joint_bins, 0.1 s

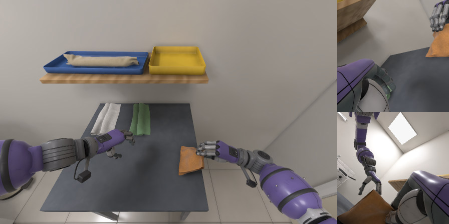R joints 31 37 -21 78 143 -73 -118, 419 -127 74, 26 84 -48, 0 49 87, 0, tips 14 38 126, 17 52 126, 4 50 126, -13 47 122. L joints 83 73 -94 124 23 -21 47, 433 172 88, 19 -17 -97, -74 62 -26, 51, tips 15 -14 124, 21 -79 125, 4 -79 125, -12 -80 122. Torso joints 435. Base. Head 0 45. Camera 167 0 560, 71 0 -70, 0 -100 0

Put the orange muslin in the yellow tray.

126 128 131 136 127 132 134 0 128 128 128 128 128 128 128 128 128 128 128 128 128 128 128 128 128 128 128 135 128 128 128 128 128 128 128 128 128 128 128 128 128 128 128 128 128 128
